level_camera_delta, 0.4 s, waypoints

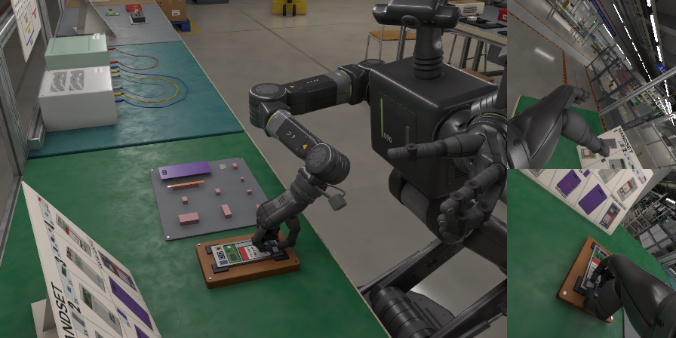R 43 647 812, -6 100 0, -96 -5 -26, 4, tips 17 32 106, 18 60 108, 6 43 68, -10 42 60, -21 40 55. L 199 284 489, -96 15 -24, -26 -11 96, 96, tips 15 12 123, 21 -106 124, 4 -106 125, -13 -107 122, -28 -104 102. Base. Camera 665, 0 48 88, 100 0 0

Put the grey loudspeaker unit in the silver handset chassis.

R500500500500500500499t500499500m500500500r500500500l500500500 L500500500 B500500500
